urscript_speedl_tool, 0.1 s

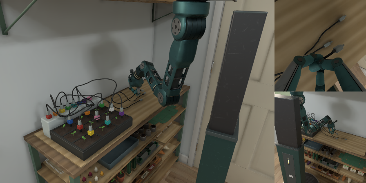R 12 536 1187, 7 92 38, 98 0 -20, 4, tips 0 0 147, -16 -9 127, -11 6 153. Base. Camera 1476, 1 41 91, 100 -3 0

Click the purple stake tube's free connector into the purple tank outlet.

speedl(in_tool([0.041, 0.197, 0.075, -0.64, 0.33, -0.33]), a=5)
rq_move(255)
set_thumb([0.000, 0.000, 0.000])
set_index([0.000, 0.000, 0.000])
set_middle([0.000, 0.000, 0.000])
set_base([0.000, 0.000, 0.00])
